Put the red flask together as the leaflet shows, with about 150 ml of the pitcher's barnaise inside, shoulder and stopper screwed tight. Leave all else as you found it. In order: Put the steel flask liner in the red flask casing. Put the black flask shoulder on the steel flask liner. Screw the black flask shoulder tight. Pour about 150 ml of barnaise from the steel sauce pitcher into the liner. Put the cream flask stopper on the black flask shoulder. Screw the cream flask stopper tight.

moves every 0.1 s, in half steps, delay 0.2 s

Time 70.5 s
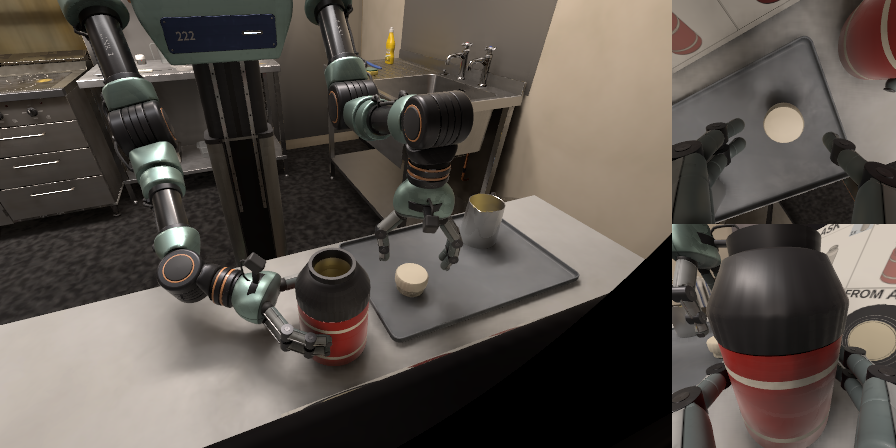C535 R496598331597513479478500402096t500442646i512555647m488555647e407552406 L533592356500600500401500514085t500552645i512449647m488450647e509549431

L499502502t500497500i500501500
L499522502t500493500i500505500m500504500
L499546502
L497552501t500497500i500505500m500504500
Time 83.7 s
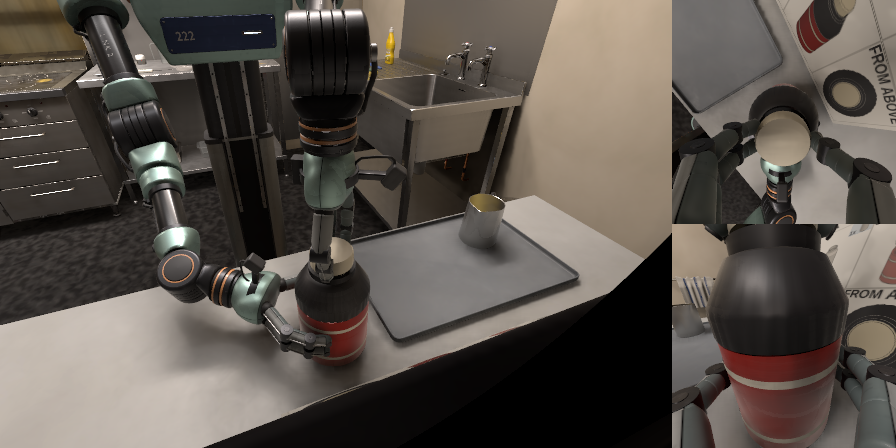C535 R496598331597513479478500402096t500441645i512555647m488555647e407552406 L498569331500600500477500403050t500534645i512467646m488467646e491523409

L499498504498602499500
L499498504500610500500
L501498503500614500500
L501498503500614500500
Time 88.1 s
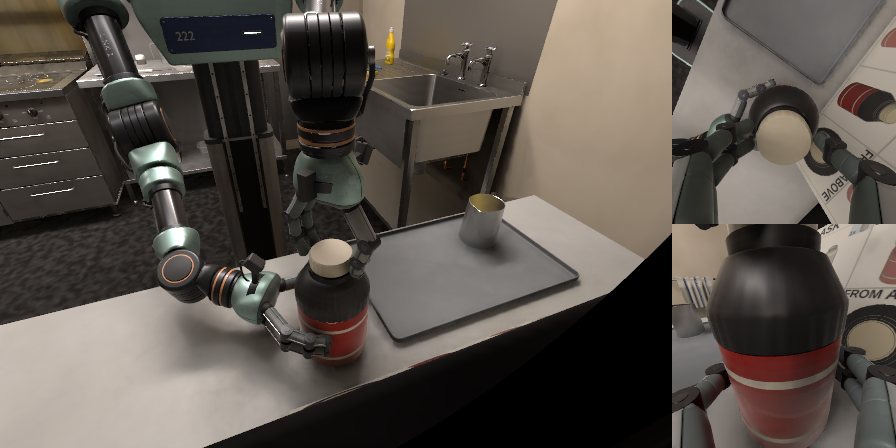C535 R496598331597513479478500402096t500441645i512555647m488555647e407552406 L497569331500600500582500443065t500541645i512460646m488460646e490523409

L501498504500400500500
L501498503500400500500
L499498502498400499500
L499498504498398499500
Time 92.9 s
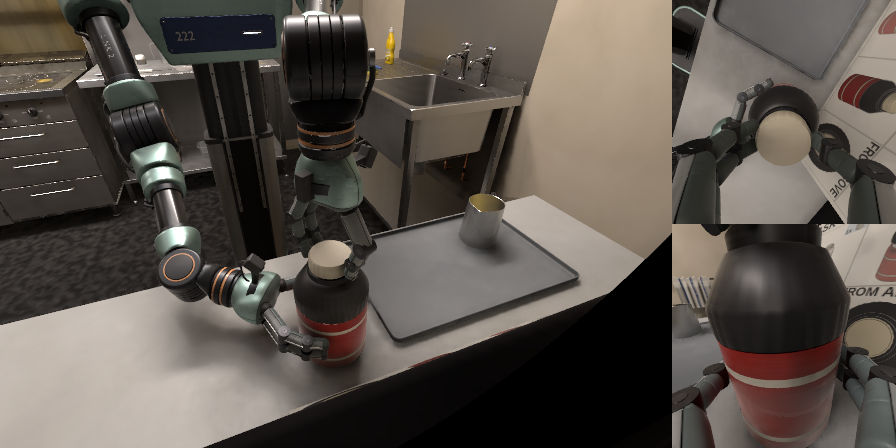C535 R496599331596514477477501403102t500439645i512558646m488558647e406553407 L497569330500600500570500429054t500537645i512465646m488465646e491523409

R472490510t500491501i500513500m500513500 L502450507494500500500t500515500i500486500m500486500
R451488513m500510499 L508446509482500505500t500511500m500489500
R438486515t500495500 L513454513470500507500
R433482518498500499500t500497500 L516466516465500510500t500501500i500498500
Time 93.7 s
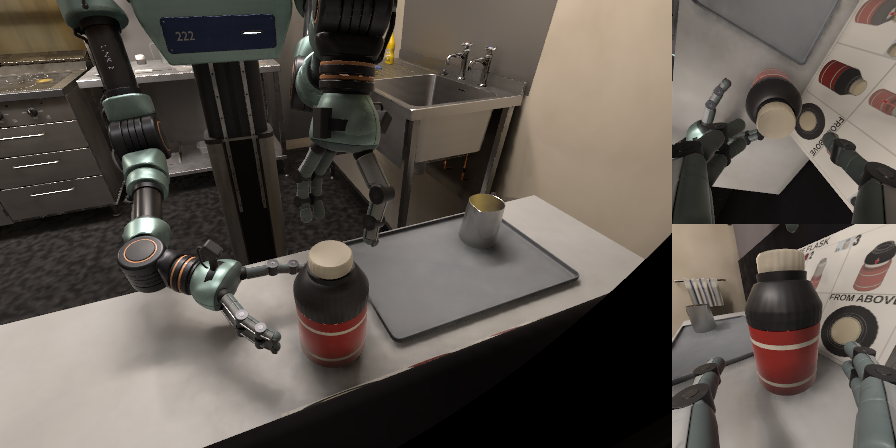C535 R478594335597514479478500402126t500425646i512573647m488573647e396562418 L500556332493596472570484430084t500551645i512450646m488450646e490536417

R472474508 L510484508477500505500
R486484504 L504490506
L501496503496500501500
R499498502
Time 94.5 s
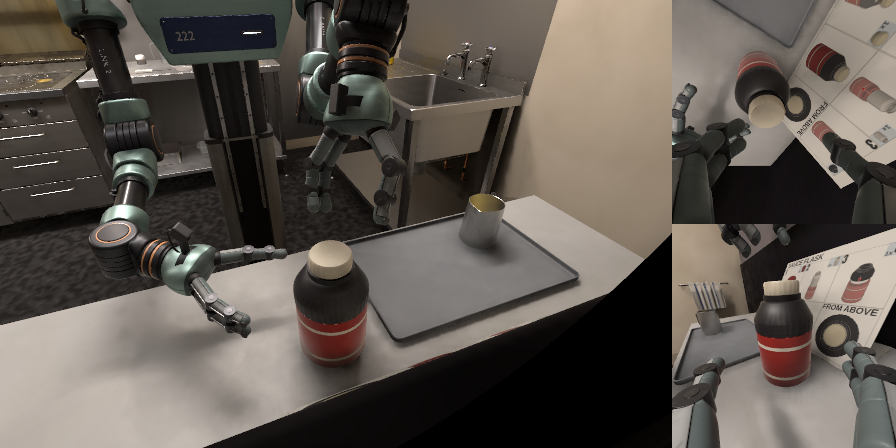C535 R470589336597514479479501402126t500425646i512573647m488573647e389565423 L503552333489588453571474435084t500551645i512450646m488450646e491545424

hold
hold
hold
hold
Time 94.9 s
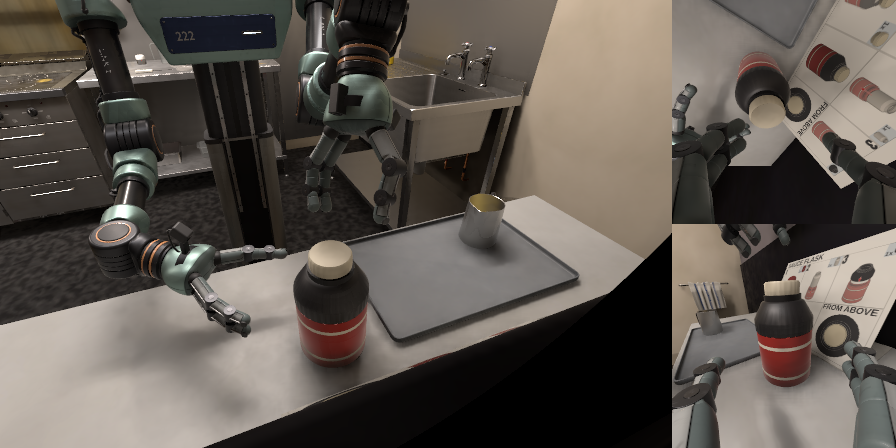C535 R470588337597514479479500402126t500425646i512573647m488573647e389565423 L503552333489588453571474435084t500551645i512450646m488450646e491545424

hold
hold
hold
hold
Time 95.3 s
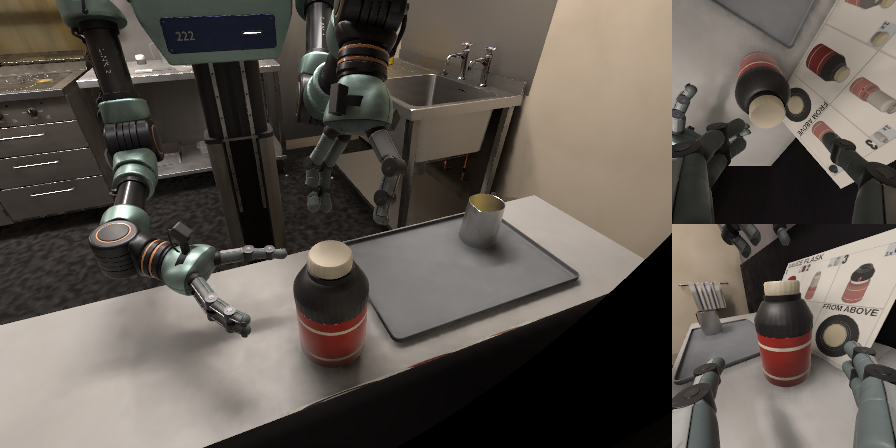C535 R470588336597513479479500402126t500425646i512573647m488573647e389565423 L503552333489588453571474434084t500551645i512450646m488450646e491545424

hold
hold
hold
hold
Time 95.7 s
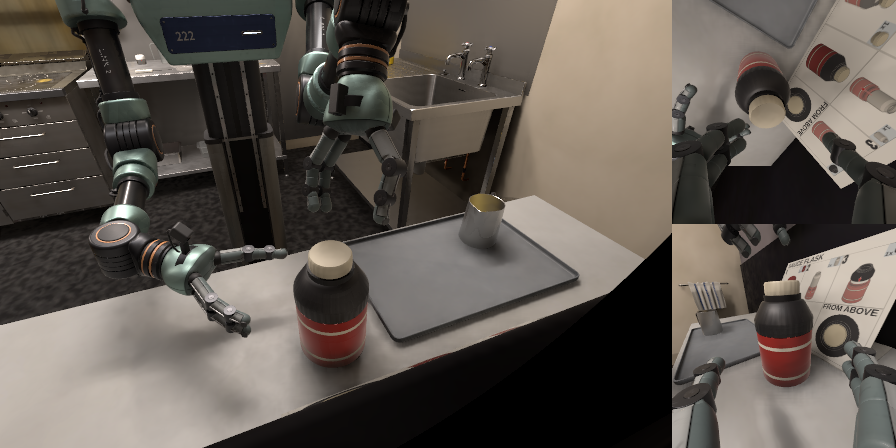C535 R470588336597513479479500402126t500425646i512573647m488573647e389565423 L503552333489588453571474435084t500551645i512450646m488450646e491545424

hold
hold
hold
hold
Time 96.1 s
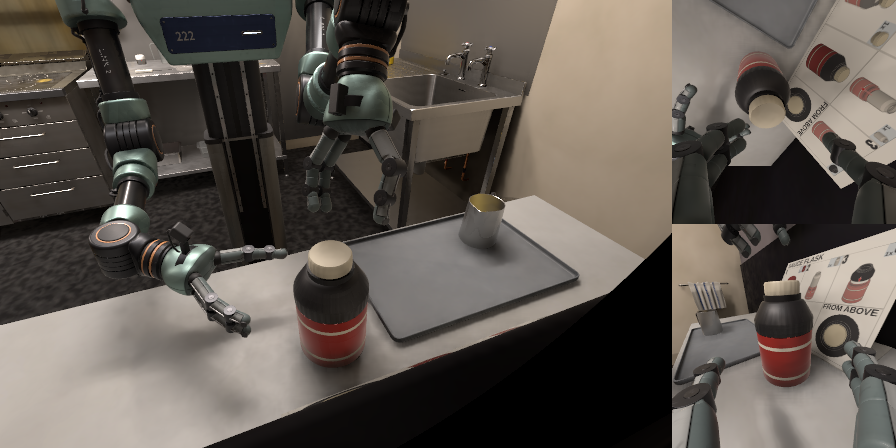C535 R470588336597513479479500402126t500425646i512573647m488573647e389565423 L503552333489588453571474434084t500551645i512450646m488450646e491545424

done
